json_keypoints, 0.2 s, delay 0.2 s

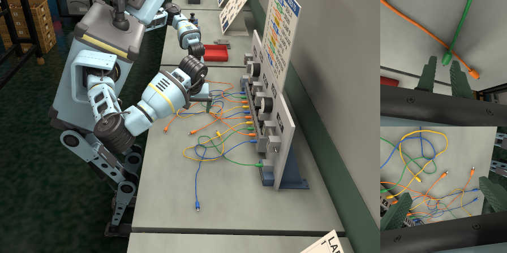R 405 -342 238, 0 34 -94, -100 0 0, 110. L 407 334 29, -12 49 -86, -97 -22 1, 23. Base. Camera 387 -1339 912, 1 80 -60, 100 0 2
{"right": {"points": [405.5, -383.4, 350.4, 470.1, -342.6, 237.3, 340.2, -342.3, 237.9]}, "left": {"points": [421.8, 275.6, 132.5, 386.0, 329.2, 29.0, 428.1, 338.9, 28.5]}, "base": [0.0, 0.0, 0.000]}

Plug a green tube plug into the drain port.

{"right": {"points": [405.5, -383.4, 350.7, 470.1, -342.6, 237.6, 340.2, -342.2, 238.2]}, "left": {"points": [419.9, 275.2, 119.5, 387.1, 329.1, 15.8, 423.4, 337.6, 15.4]}}
